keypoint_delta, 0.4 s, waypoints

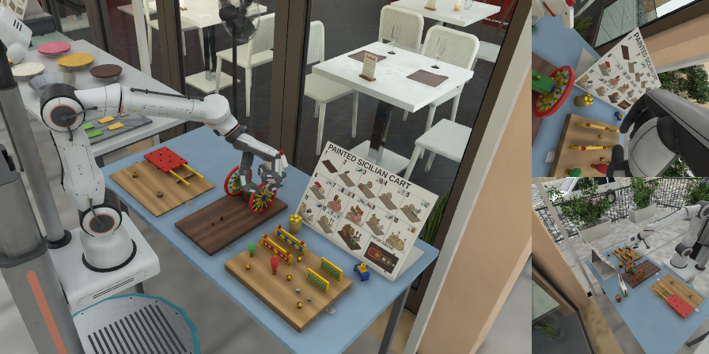R 22 852 1092, 10 84 -53, 97 3 23, 13, tips 24 41 155, 25 90 157, 9 61 105, -14 57 94, -31 55 85. Base. Camera 1048, 2 59 81, 100 -3 0

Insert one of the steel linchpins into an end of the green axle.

R571490347481521543474518527t500502500i500498500m500500500r500500499l500500500
